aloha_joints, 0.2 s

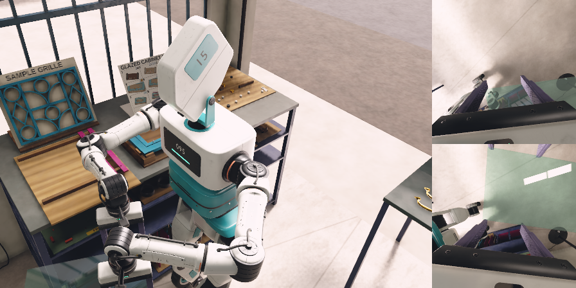R joints 84 1 -74 85 83 -104 18, 417 66 128, 0 3 -100, 90 -43 -2, 95. L joints 96 45 -88 91 96 -96 -69, 497 236 134, -2 -2 -100, 90 -43 -1, 95. Torso joints 372. Base. Camera 708 784 1123, -53 -58 -61, -76 65 4
[1.673, 0.779, -1.539, 1.589, 1.676, -1.675, -1.197, 0.74, 1.468, 0.013, -1.289, 1.481, 1.447, -1.812, 0.312, 0.74, 0.372, 0.000, 0.000, 0.000]

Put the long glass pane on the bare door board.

[1.663, 0.776, -1.523, 1.603, 1.721, -1.656, -1.212, 0.74, 1.471, 0.011, -1.282, 1.500, 1.419, -1.767, 0.306, 0.74, 0.372, 0.009, 0.000, 0.000]
